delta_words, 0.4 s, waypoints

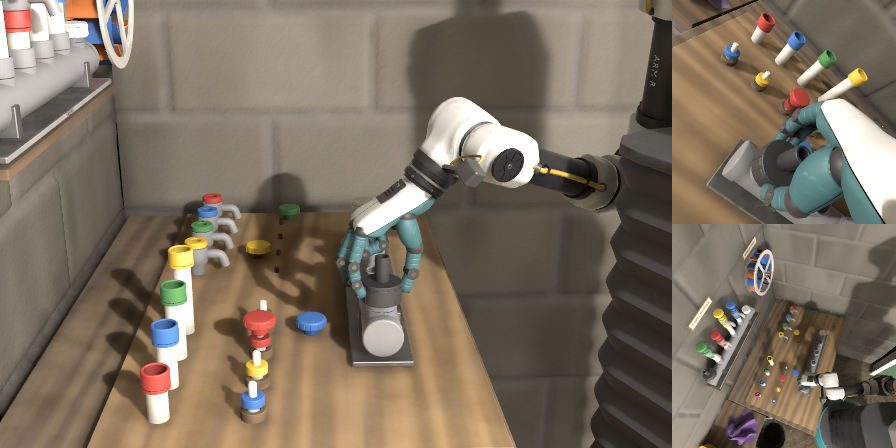R 58 439 1018, 0 100 -1, -99 0 -14, 45, tips 16 16 124, 24 75 126, 6 76 126, -10 43 56, -22 42 51. Base. Camera 552, 0 33 94, 100 0 0

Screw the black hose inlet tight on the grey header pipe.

R right 1 away 1 tipaway 1 cw 7 open 9t500494500i500506500m500505500r500500500l501499500 B500500500
